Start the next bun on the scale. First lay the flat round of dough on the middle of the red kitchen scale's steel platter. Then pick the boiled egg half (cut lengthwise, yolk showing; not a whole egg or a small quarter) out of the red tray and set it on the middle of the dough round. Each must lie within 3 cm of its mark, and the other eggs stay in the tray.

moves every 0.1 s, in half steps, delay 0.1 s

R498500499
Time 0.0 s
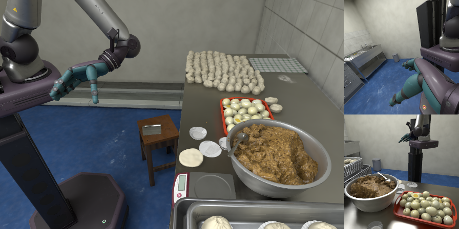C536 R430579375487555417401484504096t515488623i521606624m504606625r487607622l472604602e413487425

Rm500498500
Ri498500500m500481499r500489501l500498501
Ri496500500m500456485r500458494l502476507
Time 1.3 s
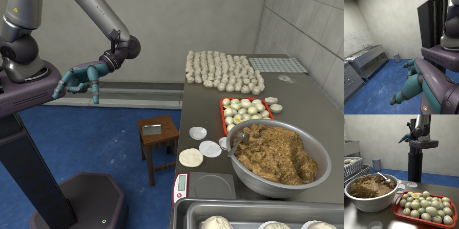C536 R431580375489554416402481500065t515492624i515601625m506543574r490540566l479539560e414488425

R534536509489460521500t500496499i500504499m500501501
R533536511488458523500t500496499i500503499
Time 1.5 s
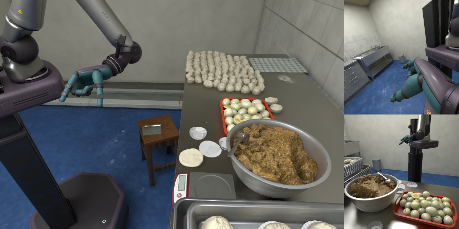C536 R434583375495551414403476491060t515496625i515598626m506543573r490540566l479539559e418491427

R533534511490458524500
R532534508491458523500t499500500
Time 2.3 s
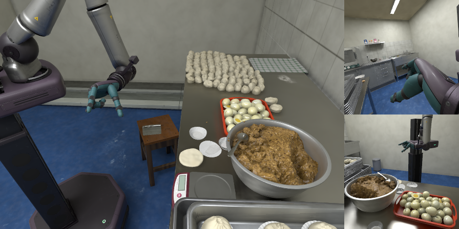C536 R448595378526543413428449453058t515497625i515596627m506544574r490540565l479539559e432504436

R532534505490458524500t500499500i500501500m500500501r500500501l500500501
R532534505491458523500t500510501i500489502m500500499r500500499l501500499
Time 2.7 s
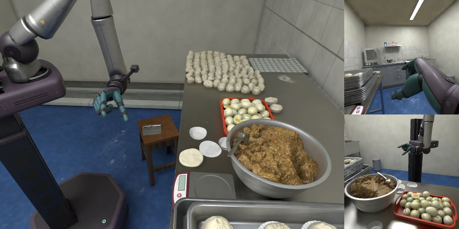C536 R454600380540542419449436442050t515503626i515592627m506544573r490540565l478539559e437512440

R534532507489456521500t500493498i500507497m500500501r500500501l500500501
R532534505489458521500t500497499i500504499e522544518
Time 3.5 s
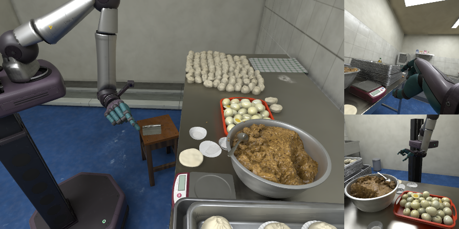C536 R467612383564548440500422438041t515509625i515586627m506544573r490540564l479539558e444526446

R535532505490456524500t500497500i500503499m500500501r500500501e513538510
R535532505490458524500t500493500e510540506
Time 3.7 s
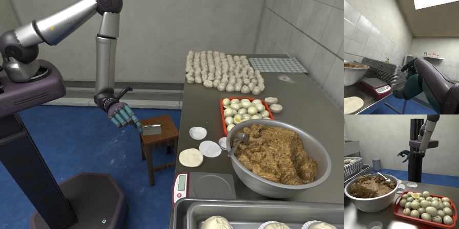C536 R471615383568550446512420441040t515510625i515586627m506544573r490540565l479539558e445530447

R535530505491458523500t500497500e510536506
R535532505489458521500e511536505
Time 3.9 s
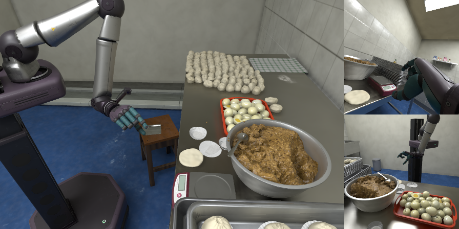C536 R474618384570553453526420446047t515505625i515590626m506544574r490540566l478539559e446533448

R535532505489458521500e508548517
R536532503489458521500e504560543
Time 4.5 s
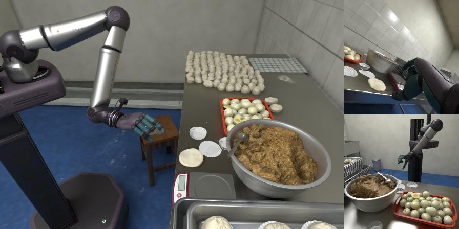C536 R484627386572565475558424469048t515504625i515590626m506544574r490540566l478539559e447548457

R528524503493474515500e492568532
R517512503
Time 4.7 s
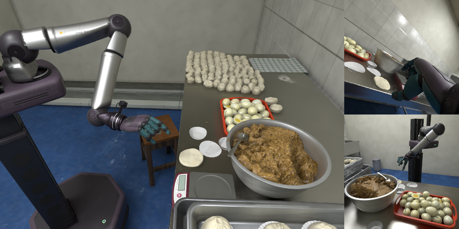C536 R487630387570568481565427479048t515504625i515590626m506544574r490540566l478539559e447555461

R506504501
hold
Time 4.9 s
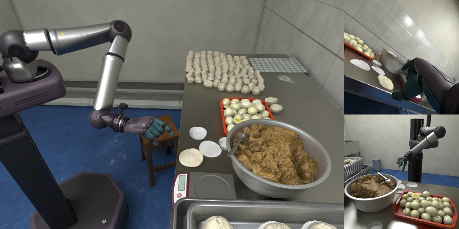C536 R489631387569571484569429484048t515504625i515590626m506544574r490540566l478539559e446560463

hold
hold
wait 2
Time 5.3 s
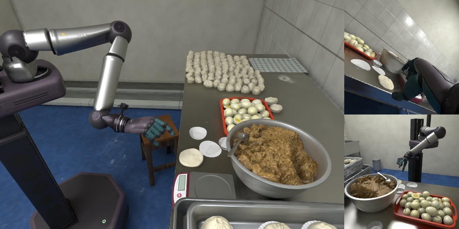C536 R489631387569571484569429484048t515504625i515590626m506544574r490540566l478539559e446560464

R497498498
hold
hold
R498498499
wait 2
R508516498t500501500i500499500e496526507
R521534496t500506500i500494500m500500499r500500499l501500499e490558517
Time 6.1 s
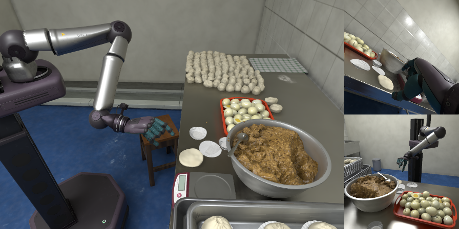C536 R489631387569571484569429484048t515504625i515590626m506544574r490540566l478539559e446560463

R534556495t500499500i499500500m500500501r500500501l501500500e484584523
R541568495i500503500m500500501r500500501e484586514
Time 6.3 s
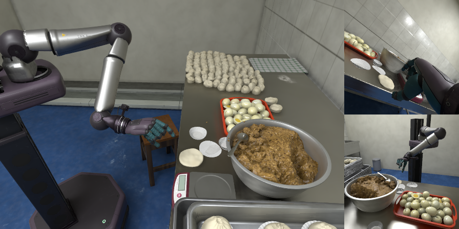C536 R491634387569571484569429484046t515505625i515588626m506544574r490540566l479539559e445564464

R543572491l500500501e491572495
R543574491e498558480
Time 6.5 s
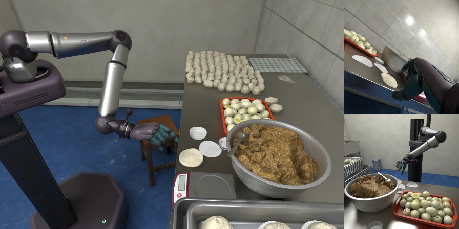C536 R494639387569571484569429484047t515504625i515589626m506544574r490540566l479539559e444571466

R537568493e501546475
R532564494e501540475
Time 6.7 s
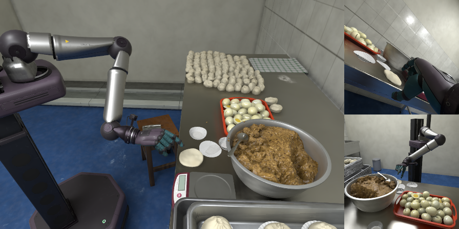C536 R498645386569571484569429484049t515503625i515591626m506544575r490540566l479539560e444576465

R525554497e499536478
R520546498e499528483
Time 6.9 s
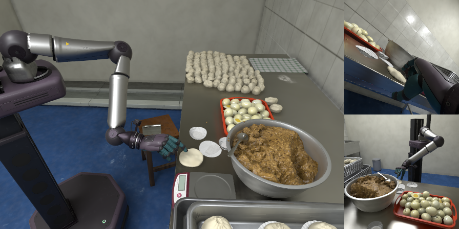C536 R501651385569571484569429484049t515503625i515591626m506544575r490540566l479539560e444580463

R514534497
R508526498
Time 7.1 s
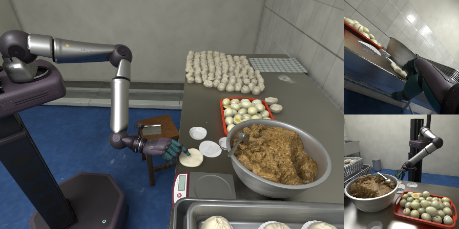C536 R503656385569571484569429484049t515503625i515591626m506544575r490540566l479539560e444583461

R498516499
R490512501i500497500
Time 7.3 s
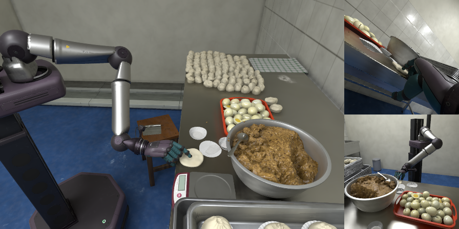C536 R504658385569570484568429484051t515503625i515594625m506544574r490540566l479539560e444584460

R485508502i500495500
R482506503i500493501
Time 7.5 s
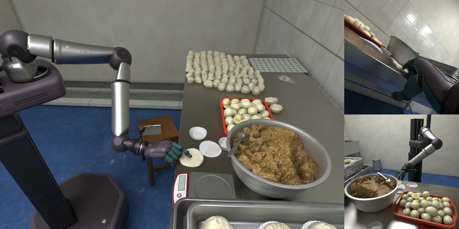C536 R504658385569570484568429484052t515503625i515596625m506544574r490540566l479539560e443585460

R480504502i500491501
R478504501i500490501
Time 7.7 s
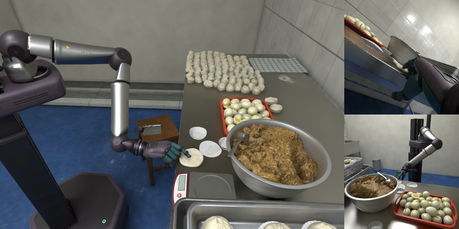C536 R503659385569570484568429484052t515503625i515597624m506544575r490540566l479539560e443585460

R477502500i500488501
R476502501i500487502
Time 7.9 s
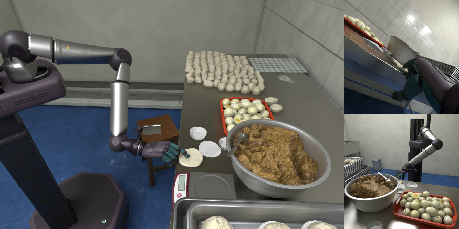C536 R501659385569570484568429484052t515503625i515597624m506544575r490540566l479539560e443586461

R476502501
R476504501i501487502e500500500
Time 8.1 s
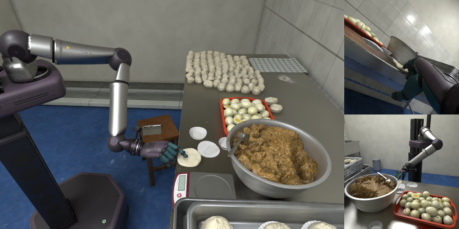C536 R500659385569570484568429484051t515503625i515595625m506544575r490540566l479539560e443586461

R476504501i501486501
R477504500i501485501
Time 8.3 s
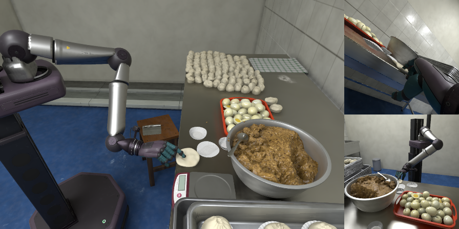C536 R498659386569570484568429484051t515503625i515595625m506544575r490540566l479539560e443586462

R476504501
R476504501i501485501
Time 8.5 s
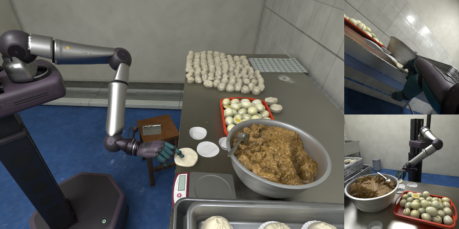C536 R497658386570570484568429484051t515503625i515594625m506544575r490540566l479539560e443586462

Ri501485500
Ri501484500
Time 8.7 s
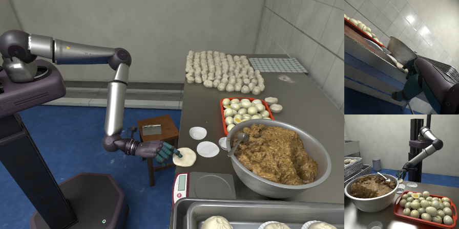C536 R495658386570570484568429484051t515503625i515594625m506544575r490540566l479539560e442586462

hold
Ri500485500
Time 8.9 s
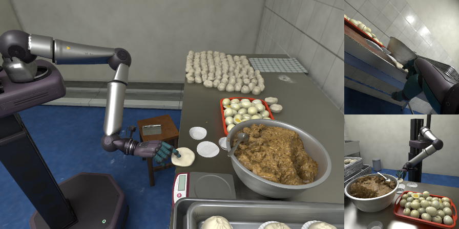C536 R494658386570570484568428484049t515503625i515591625m506544575r490540566l479539560e442586462

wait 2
R497502498t500501500i501492501r500500499
R498498496t500506500i501490501m500500498r500500498l500500498
R499496497t500503500i500498501m500500499r500500499l501500500
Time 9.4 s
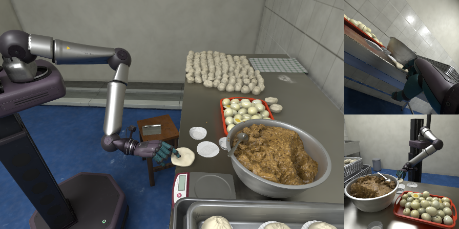C536 R494658386570570484568429484049t515504625i515592625m506544575r490540566l479539560e442586462

R502494497t500508499i500499500l500500501
R504492498t500501500i500495500l500500501
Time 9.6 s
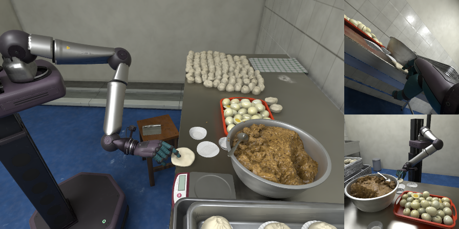C536 R494658386569570484568429484046t515507625i515592625m506544573r490540565l479539559e442586462

R504490498t500504500i500489500m500500498r500501498l500500498
R504488498t500504500m500500501r500500501l501500500
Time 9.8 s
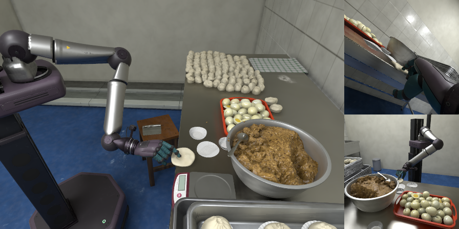C536 R495657386569570484569429484042t515509624i515590625m506544573r490540565l479539560e442586462

R504490498t500509500i500487500l500500501
R506490499t500509500i500488500l500500501
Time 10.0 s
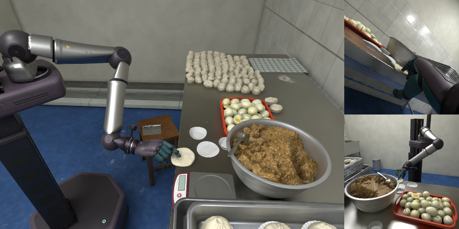C536 R495656386569571484569429484037t515513624i515585625m506544573r490540565l479539559e442585463

R506490499t500499500i500498500
R504488498t500503499i501493499m500500498r500500498l500500499
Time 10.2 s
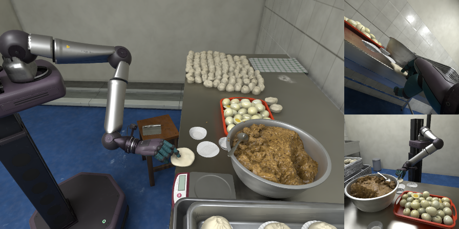C536 R496656385569571484569429484029t515518625i515581626m506544574r490540566l479539560e443584463

R504488498t500507500i500501500m499500500r499500500l501500500
R504488498t500510500i500502500m500500501l501500500
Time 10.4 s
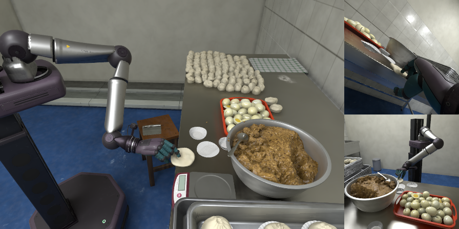C536 R496655385569571484569429484028t515518624i515578625m506544573r490540565l479539559e443584463

R506488499t500499500i500497500m500500501r500500501e505488496
R504488498t500502499i500489499m500500498r500501499l500500499
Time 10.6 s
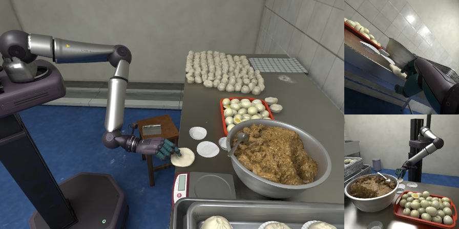C536 R497654385569571484569429484023t515524624i515580625m506544574r490540566l479539560e443583463

R504488498t500509500i500490500m500500499r500501500l499500500
R504490498t500510500i500489500m500500501l500500501
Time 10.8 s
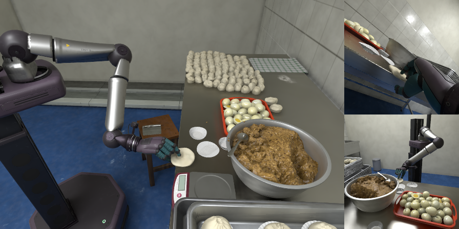C536 R497653385569571484569429484019t515524624i515573625m506544573r490540565l479539559e443582463

R504490498t500509500i500490500r500500501l500500501
R504492498t500502500i501490500m500500501
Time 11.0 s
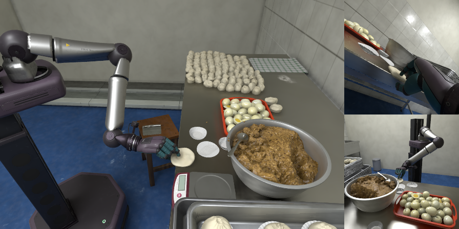C536 R498652385569571484569429484009t515531624i515567625m506543574r490541566l478539560e443581463

Rt500502500i500496500
Rt500499500
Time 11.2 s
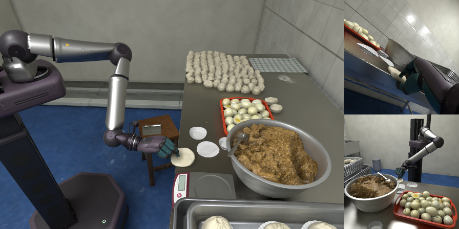C536 R498652385569571484569429484004t515533624i516561625m506543574r490540566l478539560e444581463

Rt500505499i500496499m500500499r500500499l501500499
Rt500509497i501491497m500500497r500500497l501500497
Rt501511497i502490497
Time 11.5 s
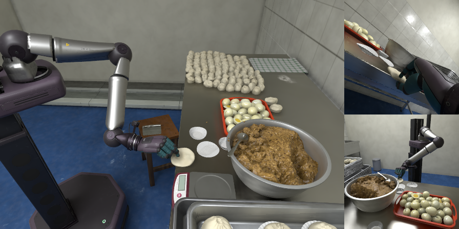C536 R498651385569571484569429484003t515533624i516560625m506543574r490540566l478539560e444581463

Rm500500497r500500497l501500497
Rt501505499i501494498m500500497r500500497l501501497
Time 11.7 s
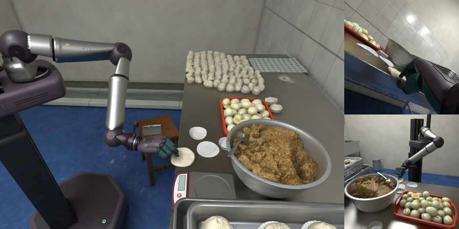C536 R499651385569571484569429484000t515538623i516558624m506543572r490540564l479539558e444581463

Rt500503499i500496499m500500497
Rt500502499m500500497r500500497l500500498
